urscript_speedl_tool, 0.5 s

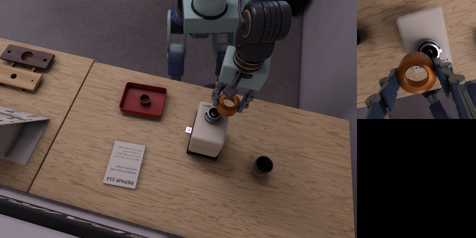R 156 582 322, 0 100 -1, -96 0 26, 58. Base. Camera 820, 2 91 42, 100 -3 0

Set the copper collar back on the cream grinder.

speedl(in_tool([0.018, 0.055, 0.028, 0.00, 0.00, -0.21]), a=5)
rq_move(174)
set_base([0.000, 0.000, 0.000])
